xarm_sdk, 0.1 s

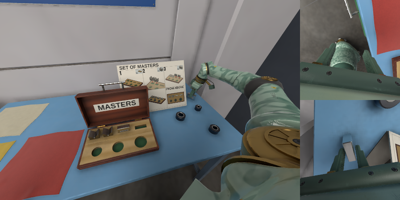R 478 -670 837, 19 3 -98, -17 99 0, 28. L 405 290 909, 1 -1 -100, 51 -86 1, 70. Base. Head -38 38. Camera 190 -53 1261, 62 -48 -62, -62 -79 0
right.set_servo_cartesian([477.9, -670.2, 836.5, -179.7, 10.9, -170.3])
right.set_gripper_position(214)
left.set_servo_cartesian([405.2, 289.6, 908.6, 179.2, -0.3, 30.8])
left.set_gripper_position(537)
base.move(0.0, 0.0, 0.0)
head.move(-38.0, 38.0)

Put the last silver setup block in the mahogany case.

right.set_servo_cartesian([478.4, -670.2, 833.8, -179.7, 11.0, -170.3])
left.set_servo_cartesian([405.0, 289.7, 908.6, 179.2, -0.3, 30.8])
base.move(0.0, -0.1, 0.0)
